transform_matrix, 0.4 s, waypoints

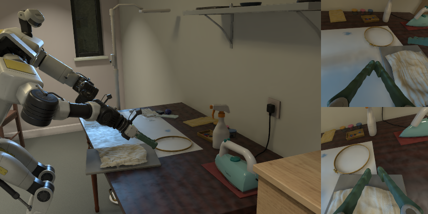R 665 -408 813, 77 6 -64, 7 -100 0, 21. L 564 -171 824, 72 -26 -64, -34 -94 0, 0. Camera 335 -1779 1379, 25 93 -27, 96 -27 -3
right matrix: 0.639 0.073 0.766 0.665 0.044 -0.997 0.058 -0.408 0.768 -0.003 -0.640 0.813; gripper: 0.021
left matrix: 0.603 -0.344 0.720 0.564 -0.220 -0.939 -0.264 -0.171 0.767 0.001 -0.642 0.824; gripper: 0.000

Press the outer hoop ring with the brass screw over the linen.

right matrix: 0.641 -0.039 0.767 0.754 -0.028 -0.999 -0.028 -0.386 0.767 -0.004 -0.642 0.810; gripper: 0.027
left matrix: 0.603 -0.344 0.720 0.564 -0.220 -0.939 -0.265 -0.171 0.767 0.002 -0.642 0.824
